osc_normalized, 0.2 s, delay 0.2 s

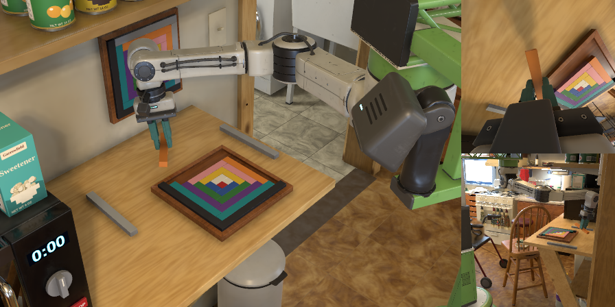R 640 -489 1074, -9 18 -98, -96 24 13, 19. Base. Camera 878 679 1921, -27 -75 -60, -94 34 0

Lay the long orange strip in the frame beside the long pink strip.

[-0.044, 0.024, -0.005, 0.019, 0.120, -0.373, 1.00, 0.000, 0.000, 0.000]
